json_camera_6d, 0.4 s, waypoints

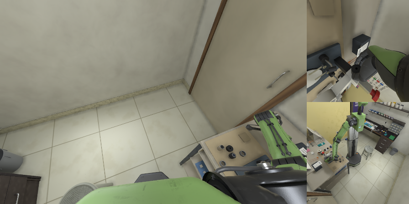R 649 267 610, 17 96 -21, 87 -4 50, 29, tips 16 24 124, 24 67 125, 6 67 125, -10 43 55. Base. Camera 801, 0 -58 -82
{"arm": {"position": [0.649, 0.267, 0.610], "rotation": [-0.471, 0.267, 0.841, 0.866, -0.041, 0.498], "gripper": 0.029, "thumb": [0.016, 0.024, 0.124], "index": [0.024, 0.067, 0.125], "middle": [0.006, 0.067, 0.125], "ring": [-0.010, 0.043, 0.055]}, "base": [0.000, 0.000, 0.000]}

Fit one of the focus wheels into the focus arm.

{"arm": {"position": [0.653, 0.275, 0.603], "rotation": [-0.426, 0.267, 0.865, 0.885, -0.076, 0.459], "gripper": 0.013, "thumb": [0.016, 0.034, 0.122], "index": [0.023, 0.062, 0.124], "middle": [0.006, 0.063, 0.124], "ring": [-0.010, 0.043, 0.056]}, "base": [0.000, 0.000, 0.000]}
